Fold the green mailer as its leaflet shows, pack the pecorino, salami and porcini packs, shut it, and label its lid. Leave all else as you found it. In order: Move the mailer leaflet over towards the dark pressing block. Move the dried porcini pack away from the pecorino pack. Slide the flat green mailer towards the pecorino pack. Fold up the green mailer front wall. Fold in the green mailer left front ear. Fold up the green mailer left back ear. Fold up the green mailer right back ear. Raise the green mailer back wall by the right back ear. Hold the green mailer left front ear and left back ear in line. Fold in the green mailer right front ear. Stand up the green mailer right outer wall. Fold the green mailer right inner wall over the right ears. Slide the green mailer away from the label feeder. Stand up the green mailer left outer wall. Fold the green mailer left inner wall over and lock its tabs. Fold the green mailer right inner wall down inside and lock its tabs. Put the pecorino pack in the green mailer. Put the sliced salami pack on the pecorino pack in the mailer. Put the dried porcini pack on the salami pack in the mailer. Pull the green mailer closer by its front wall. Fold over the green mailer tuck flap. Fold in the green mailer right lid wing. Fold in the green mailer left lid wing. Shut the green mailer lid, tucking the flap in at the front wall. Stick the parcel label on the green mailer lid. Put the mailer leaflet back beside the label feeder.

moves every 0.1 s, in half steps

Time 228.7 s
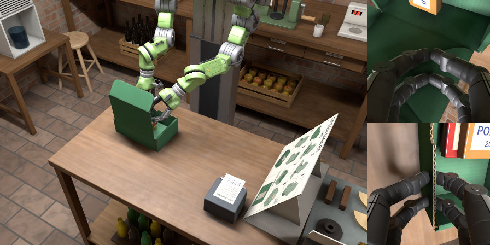C542 R450752558491595470449470420000t519495645i518508646m482507646r482494645e470712650 L463730514426563477563553443000t519509646i518495646m482494645r482508646e549703593

R502494501t500499500i500501500m500501500r500499500 L599486504568528511500t500527501i500467502m500467502r500532502
R502492501t500499500i500501500m500501500r500499500 L601470488572506508500t500533500i500462501m500462501r500537501
R503480503t500499499i500501499m500501499r500499499 L592452478574476503500i500472499m500468499r500527499
R503466508t500498499i500501499m500502499r500499499 L576440476574454498500t500511499m500485498
R508450514t500491500i500508499m500508500r500492500 L548444476576448491500i500495499m500496499r500504499
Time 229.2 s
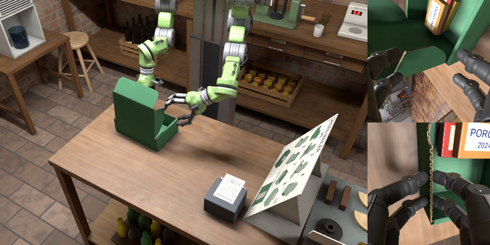C542 R451748559491595470449470419003t519492645i518511647m482510646r482491646e470711650 L487721512419558512558581492069t519543646i518458647m482454646r482544647e551694580

R513442522500498500500t500484501i500515499m500516500r500485500 L520458476580454486500i500499500m500502500
R526454527498478512500t500480502i500518500m500519500r500481501 L501470475584460483500r500499500
R539474528496454528500t500480501i500519500m500520500r500480500 L494478476586462482500t500499500i500501500
R549492528495440536500t500481501i500518501m500519501r500480501 L490482477586462482500m500501500r500498500
R555504523496436539500t500481500i500518500m500518500r500480500 L486482475586464482500m500501500
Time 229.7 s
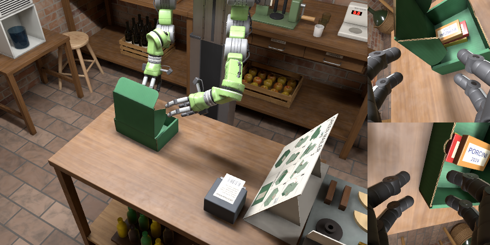C542 R458738565485592463480461410050t519467647i518533646m482533646r482468646e471711659 L488713505421556526555547569070t519543646i518457647m482456646r482544646e550681566

R556516517497438542500t500481500i500519500m500519500r500480500e495502530 L484482475586464482500e487464435
R553526508498440544500t500482500i500519500m500519500r500481500 L481482476584464481500m500502500r500499500
R548534499498440544500t500487500i500515500r500486500 L480484475586462482500
R542540492502442546500 L480484473586462482500m500501500
R534544483503446548500 L482484474584462481500
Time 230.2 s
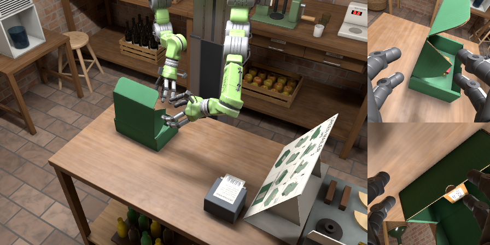C542 R471745565472582451546466418098t519443647i518557647m482556647r482444647e466713668 L483708498418542539528470591069t519542646i518457647m482458646r482543646e547670549

R526544476505446549500m500502500 L483484476584464481500
R510540468506448552500 L483484476584462483500
R497532463508450552500 L483484476582464482500
R493520474505466536500 L488488487556474487500
L495494496523488496500
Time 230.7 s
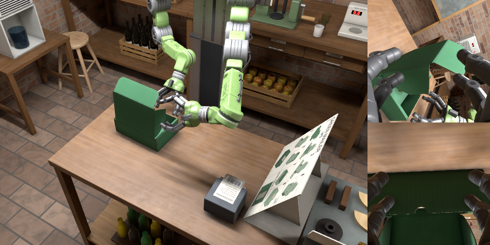C542 R474754557462571440584500446100t519442647i518558647m482558647r482443647e466715665 L479704491411526537496415552069t519542646i518457647m482458646r482543647e546669543

R499500502
hold
R499498502
R499498502500500500500
hold
L497500501
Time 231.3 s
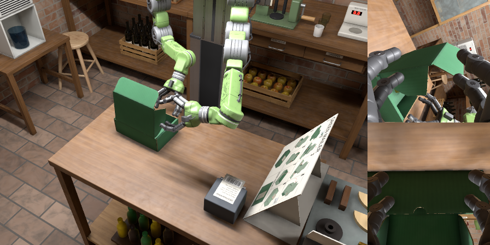C542 R474754556462571440585500447100t519442647i518558647m482558647r482443647e466715665 L479704491410526536496414551069t519542646i518457647m482458646r482543647e546670543

hold
hold
hold
R494500493500502500500e500500500 L471498525497502501500e488532519
R488500487500504500500e509500487 L442496546492504503500e478556541
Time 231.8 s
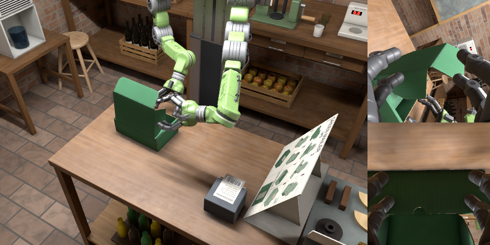C542 R473755555462571440584500446100t519442647i518558647m482558647r482443647e466715664 L474704494411526537497415552069t519542646i518457647m482458646r482543647e545672544

R486498486e508502486 L429496556490506503500e475548544
R491496490 L438496555490506505500
R495498496 L474500556492504505500
L514504557490504505500
L538510562474508511500
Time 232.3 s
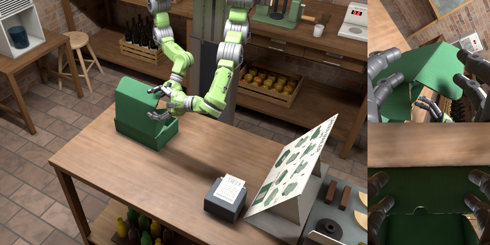C542 R471754553462571441584500446100t519442647i518558647m482558647r482443647e468715662 L467705508411527538502421561069t519542646i518457647m482458646r482543647e543682557

L541518565458514520500
L539526564450516524500
L533530560450516524500
L522532549446518524500
L513532537443520525500
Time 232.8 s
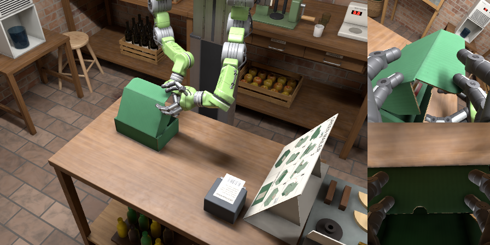C542 R471754553461571441584500446100t519442647i518558647m482558647r482443647e468715662 L475712523411526537526461589069t519542646i518457647m482458646r482542646e549691574

L509534527448518523500
L505534519456514519500
L503534514464512516500r500499500
L500536506469510514500
L496538500477506510500
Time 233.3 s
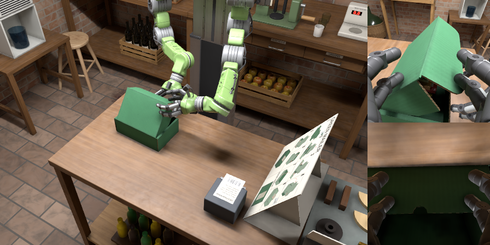C542 R471754553461571441584500446100t519442647i518558647m482558647r482443647e468715662 L476721527411526538539499592069t519542646i518457647m482458646r482544646e549697577

L493538495484504507500r500497500
L493534491r500496500
L492530488
L493522491r500495500
L495516496m500502500r500493500
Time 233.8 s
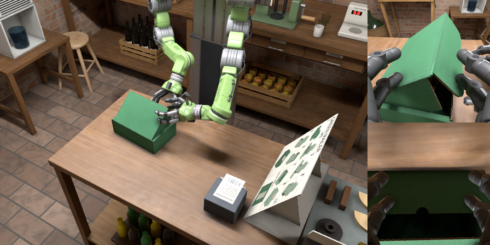C542 R471754553461571441584500446100t519442647i518558647m482558647r482443647e468715662 L474729524411526539541505591069t519542646i518457647m482456646r482546646e548699574

L498510499
Lm500503500r500492500
Lm500504500r500491500
L499500502m500505500
Lr500490500
Lm500506500
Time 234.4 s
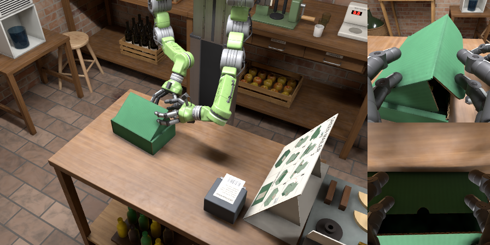C542 R471754553461571441584500446100t519442647i518558647m482558647r482443647e468715662 L474730524411526538541505591069t519542646i518457647m482455646r482545646e548699573

R500500500 Lr500490500
R501502498 Lm500507500r500489500
hold
R501500503 Lm500508500
hold
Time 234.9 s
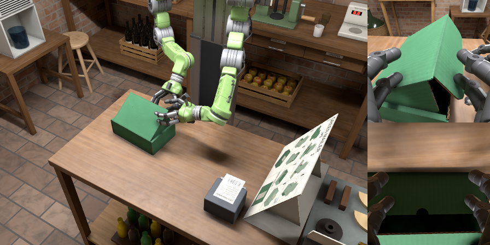C542 R471755553461571441584500446100t519442647i518558647m482558647r482443647e468715662 L474730524411526538541505591069t519542646i518457647m482456647r482543647e548699573

Lm500508500r500489500
R506494513
R517486534 Lm500508500
R519462550503502497500 Lm500508500
R511428556512504492500 Lm500508500r500490499
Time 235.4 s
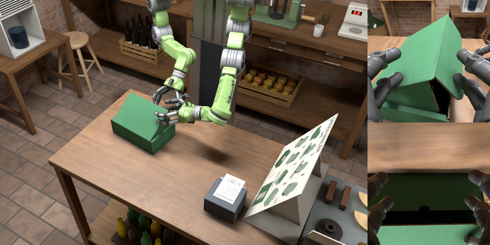C542 R474751559462571441584500445100t519442647i518558647m482558647r482443647e465714665 L474730524411526538541505591069t519542646i518457647m482457647r482542647e548699573

R494400543518504488500 Lr500490499
R476390517521506485500
R459392489521506485500 Lm500509500
R445400464520506486500e534480400 Lm500509499r500491499
R436412443520506486500e524472376 Le500500500
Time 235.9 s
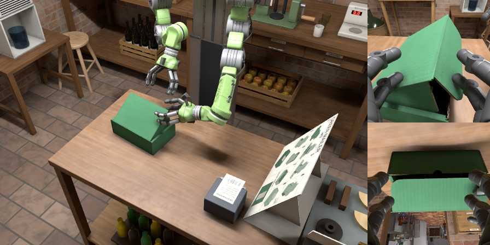C542 R467725562470585457581499442100t519442647i518558647m482558647r482443647e471710654 L474729524411526538541505591069t519542646i518457647m482457647r482541647e548699573

R433424429520504488500 Lm500509499r500492499
R430446420520502488500 Lm500509499
R432470409518502488500
R437490403515502489500 Lr500492499
R438504399515500489500
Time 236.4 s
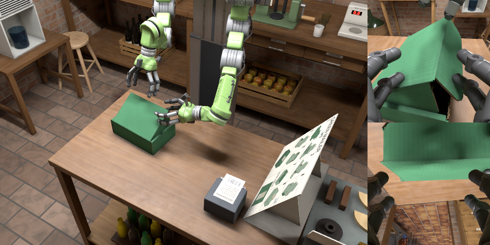C542 R449714539479594473580500439100t519442647i518558647m482558647r482443647e468696620 L474730524411526538541505591069t519542646i518457647m482459646r482541647e548699574

R442520400513500488500 Lr500493499
R447536404510500491500
R454554409507500494500 Lm500507500
R460568416505500493500 Lr500493499
R467584429504500495500
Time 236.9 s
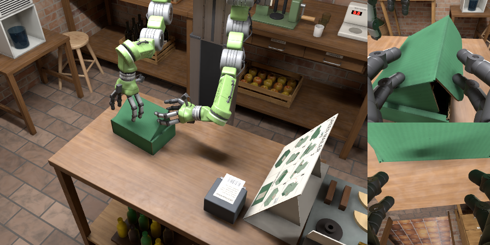C542 R437723516487598484580500439100t519442647i518558647m482558647r482443647e459685596 L474730524411526538541505591069t519542646i518457647m482459647r482542646e548699574

R479598449 Lm500506499
R491598473498500499500e492510482
R500586494e499524497 Le499504497
R505560504497498501500 Lm500505500
Lr500493500
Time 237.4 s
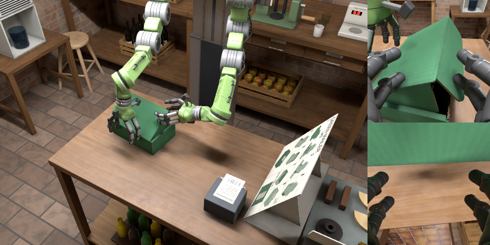C542 R433747507490599487580500439100t519442647i518558647m482558647r482443647e457686591 L474730524411526538541504591069t519542646i518457647m482459646r482542646e548700574

R503506503
R501502503 Lm500504500
hold
R502500505 L500498504490506503500
R505498510 L500496511476518512500m500503500
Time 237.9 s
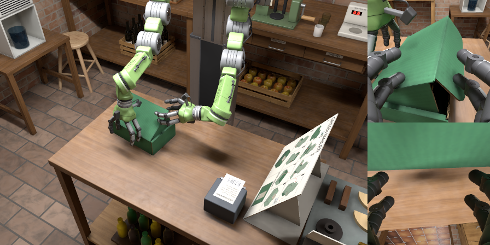C542 R434748507490598486580500440100t519442647i518558647m482558647r482443647e457687591 L474730524412526539542507590069t519542646i518457647m482460647r482542646e548699574

R505498510 L498498512469522514500r500493500
L495502507474514511500m500499500
L492502499484506509500m500497500r500496500
R502498505 L490506492m500496500r500496500
L486508486500500500500r500497500
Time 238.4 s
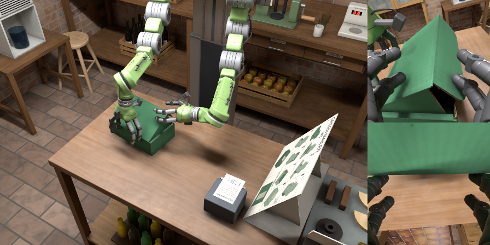C542 R434747508490598486580500440100t519442647i518558647m482558647r482443647e457688592 L473730525414526544550526582069t519542646i518457647m482460647r482541646e547700571

L485508483508496495500
L487506484513496494500
L488506487513496494500
L491504490508496497500
Lr500492501
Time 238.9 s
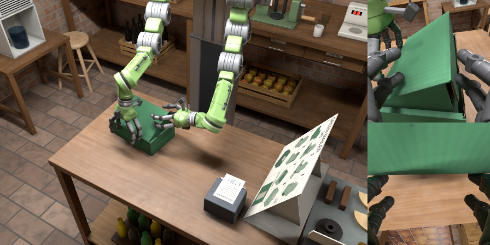C542 R434747508489598486580500439100t518442647i518558647m482558647r482443647e457688592 L471732521415526545550516585069t519542646i518457647m482458647r482544646e545698565

L497500501500498500500r500491501
hold
Lr500490500
L497504503495500502500
Rt500501500 L498512506487502506500r500490499
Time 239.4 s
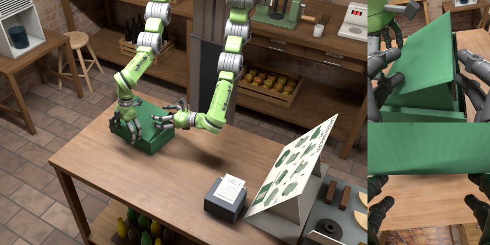C542 R434747508489598486580500439100t518442647i518558647m482558647r482443647e457688592 L471733521414526545550518585069t519542646i518457647m482458647r482544647e545698565

L501518509484504509500r500490499
Ri500501499 L504520512486504509500r500490499
L502516516492502503500
L498506523505496493500r500491500
L496498526517492485500
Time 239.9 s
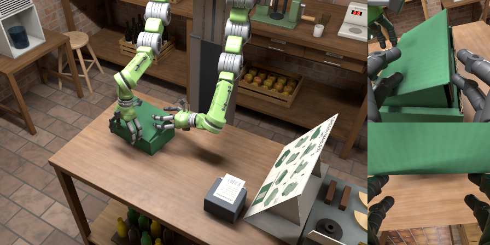C542 R434747508489598486580500440099t518442647i518557646m482558647r482443647e457688592 L471737524415528544550521584069t519542646i518457647m482455646r482540646e545700568

Ri500502500 L501500526523490479500r500494500
L505506526519492477500m500505500
L508512524514494482500m500508500r500497500
Ri500500501 L507516520505498487500m500509500r500499500
Rt500499500 L506520517502500490500m500510500r500501500
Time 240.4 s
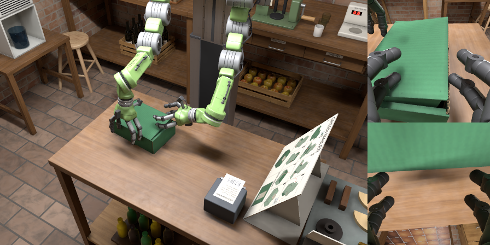C542 R434747508490598486580500440101t518443647i518559647m482558647r482443647e457688592 L473739529417536543547505588069t519542646i518457647m482455646r482535647e547701574

Ri500499500 L506518513500500494500m500510500r500504500
L503514508m500508500r500506500
L502508505
hold
Lr500502500
Lm500503500
hold
